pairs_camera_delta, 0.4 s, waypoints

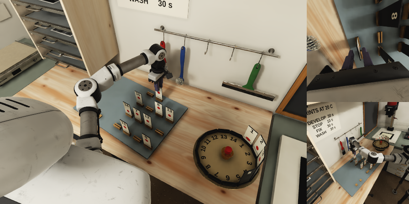R 30 -81 1057, 5 67 74, -60 61 -52, 26. Base. Camera 844, -5 -67 -74

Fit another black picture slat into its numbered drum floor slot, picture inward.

position x=+1 y=+6 z=+6 rotation rx=+0.1 ry=+0.1 rz=+0.1 | base forward=+0 left=+0 turn_left=+0.0
